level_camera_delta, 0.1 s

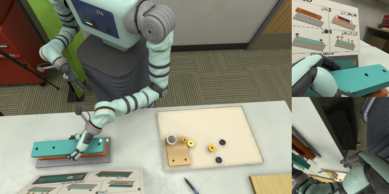R -289 659 432, 56 -25 -79, 42 91 1, 81, tips 13 -10 103, 18 89 104, 3 90 105. L -277 704 170, -80 60 -5, -8 -1 100, 50, tips 13 -6 105, 18 -69 105, 3 -69 105. Base. Camera 792, 3 87 50, 100 -3 0

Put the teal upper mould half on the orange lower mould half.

R500500500500500500500 L499501499500500500485t503470495i500519497m500510498 B500500500
